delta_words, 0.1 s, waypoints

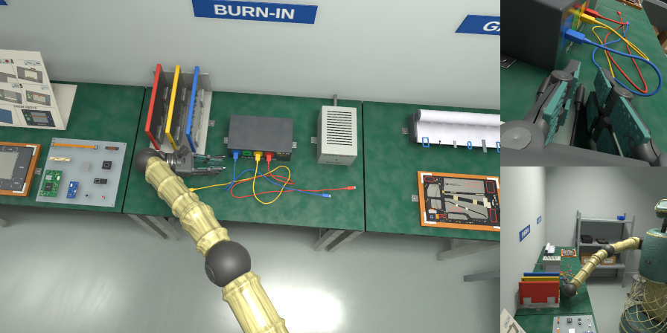R -121 1276 466, 93 36 6, 6 0 -100, 20. Base. Camera 1306, 0 94 34, 100 0 0

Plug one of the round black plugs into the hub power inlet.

R down 2 tipaway 0 close 10 B500500500
